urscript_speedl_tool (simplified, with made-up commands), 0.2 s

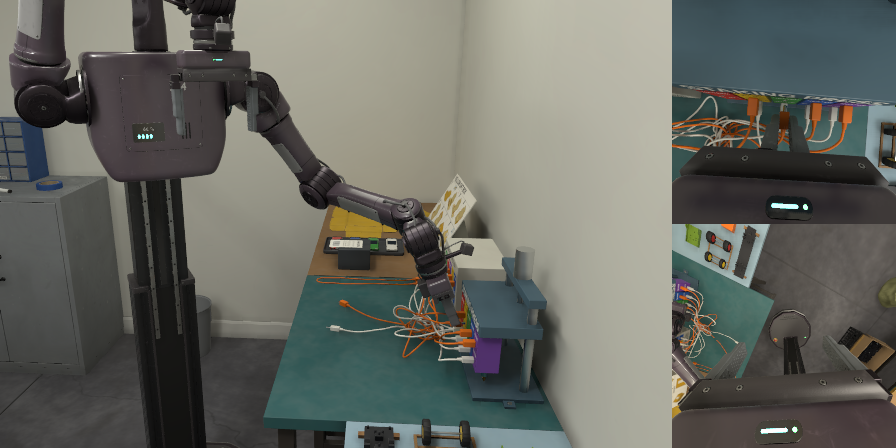R -199 114 935, 0 100 0, -89 0 -45, 110. L 274 578 1151, 41 91 -3, -7 0 -100, 13. Base. Camera 706, 0 29 96, 100 0 0

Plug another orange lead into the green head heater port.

right: speedl(in_tool([0.000, 0.000, 0.000, 0.00, 0.00, 0.00]), a=5)
right: rq_move(0)
left: speedl(in_tool([0.027, -0.005, 0.016, 0.00, 0.00, 0.00]), a=5)
left: rq_move(255)
set_base([0.000, 0.000, 0.00])
